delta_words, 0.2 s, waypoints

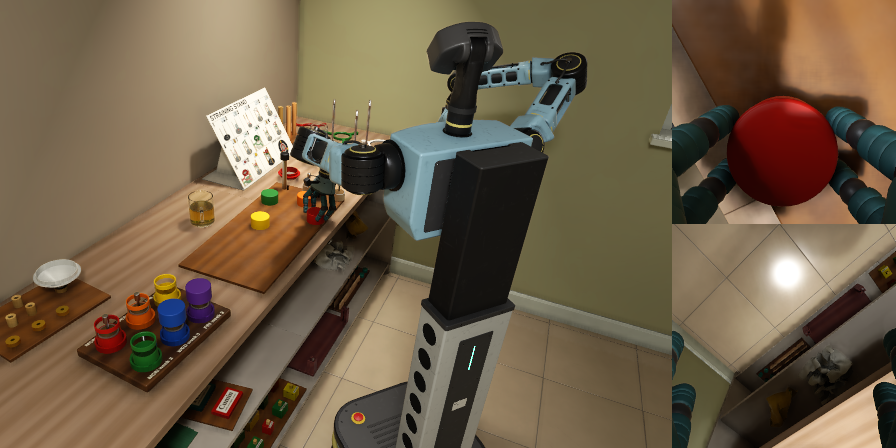R 402 643 1584, 0 100 0, -90 0 -43, 112, tips 19 -66 131, 19 66 131, -19 66 131, -19 -66 131. L -16 888 1545, -22 96 -19, -65 0 76, 49, tips 18 31 131, 19 -34 131, -19 -34 131, -19 33 131. Base. Camera 927, 3 51 86, 100 -6 0

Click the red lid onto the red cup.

R right 0 tipaway 0 L left 2 up 26 near 3 close 7t501495499i500508499m500508499r500493498 B500500500
